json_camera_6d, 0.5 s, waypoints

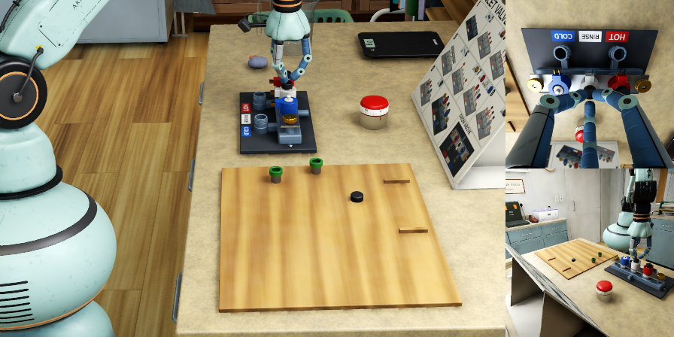R 74 -204 1786, 2 86 51, 47 -46 75, 11, tips 0 -13 146, 12 7 146, -11 6 147. Base. Camera 1697, -2 -87 -50
{"arm": {"position": [0.074, -0.204, 1.786], "rotation": [-0.881, -0.223, 0.418, 0.473, -0.455, 0.754], "gripper": 0.011, "thumb": [0.000, -0.013, 0.146], "index": [0.012, 0.007, 0.146], "middle": [-0.011, 0.006, 0.147]}, "base": [0.000, 0.000, 0.000]}

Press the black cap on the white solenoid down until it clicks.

{"arm": {"position": [0.074, -0.199, 1.789], "rotation": [-0.876, -0.227, 0.425, 0.482, -0.449, 0.753], "gripper": 0.000, "thumb": [0.000, -0.006, 0.146], "index": [0.005, 0.003, 0.147], "middle": [-0.004, 0.002, 0.147]}, "base": [0.000, 0.000, 0.000]}
